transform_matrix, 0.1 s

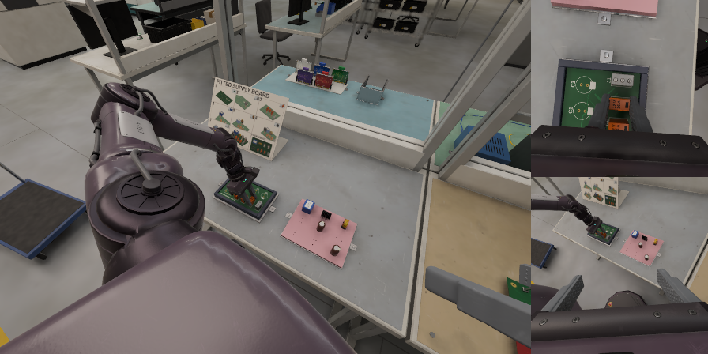R 303 -18 532, 21 64 -74, 83 -52 -22, 110. L 354 488 48, 15 -37 -92, -93 -37 0, 28. Base. Camera 102 64 741, 40 52 -75, 79 -61 0
right matrix: 0.521 0.828 0.209 0.303 0.564 -0.518 0.643 -0.018 0.640 -0.217 -0.737 0.532; gripper: 0.110
left matrix: 0.342 -0.928 0.148 0.354 -0.850 -0.373 -0.372 0.488 0.401 0.002 -0.916 0.048; gripper: 0.028
base: 0.000 0.000 0.000

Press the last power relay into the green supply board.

right matrix: 0.520 0.828 0.210 0.303 0.564 -0.517 0.644 -0.018 0.641 -0.217 -0.736 0.532
left matrix: 0.343 -0.928 0.148 0.352 -0.850 -0.374 -0.372 0.489 0.400 0.002 -0.916 0.048; gripper: 0.001
